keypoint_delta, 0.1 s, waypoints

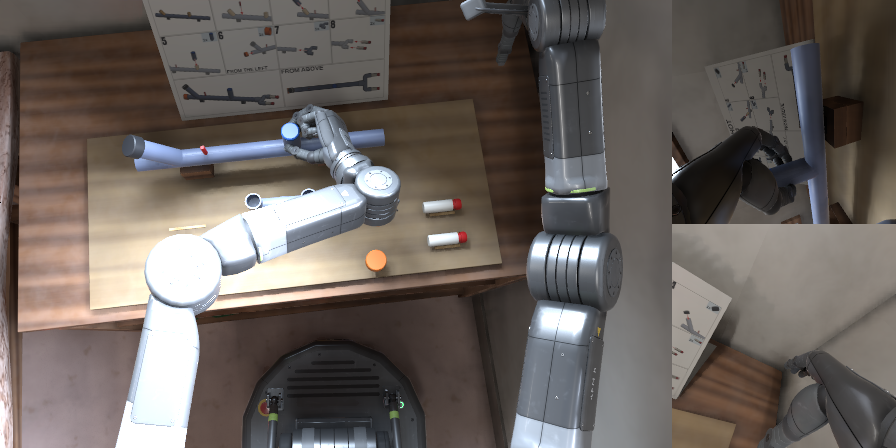R 265 743 478, 0 100 5, 10 -5 99, 96, tips 15 -12 123, 21 106 124, 4 106 125, -13 107 122, -28 104 102. L -68 897 349, -84 51 19, -21 2 -98, 26, tips 12 -25 124, 23 -65 125, 6 -66 125, -10 -43 56, -22 -42 51. Base. Camera 1019, 1 98 21, 100 -1 0

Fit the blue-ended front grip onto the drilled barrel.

R499500500500500502500499501t500500500i500500500r500500500 L498494500503499514497501486t505486497i499506498m500506498r500500500l501500501 B500500500
